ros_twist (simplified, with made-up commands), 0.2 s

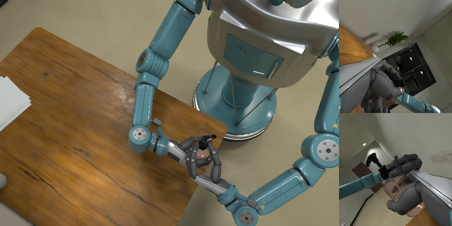R 536 32 118, -79 60 -12, 60 80 1, 17, tips 16 26 122, 20 64 123, 3 53 124. L 573 13 181, -77 -54 35, -57 82 0, 22, tips 15 -26 124, 22 -62 125, 5 -63 126. Camera 824 55 950, -35 -21 -91, -51 86 0

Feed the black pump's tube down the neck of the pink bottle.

right_twist: {linear: {x: 0.000, y: 0.001, z: 0.000}, angular: {x: 0.00, y: 0.00, z: 0.00}}
right_gripper: {position: 0.003}
right_thumb: {thumb_x: 0.000, thumb_y: 0.000, thumb_z: 0.000}
right_index: {index_x: 0.000, index_y: 0.000, index_z: 0.000}
right_middle: {middle_x: 0.000, middle_y: 0.000, middle_z: 0.000}
left_twist: {linear: {x: 0.000, y: 0.001, z: 0.000}, angular: {x: 0.00, y: 0.00, z: 0.00}}
left_gripper: {position: 0.007}
left_thumb: {thumb_x: 0.000, thumb_y: 0.000, thumb_z: 0.000}
left_index: {index_x: 0.000, index_y: 0.000, index_z: 0.000}
left_middle: {middle_x: 0.000, middle_y: 0.000, middle_z: 0.000}
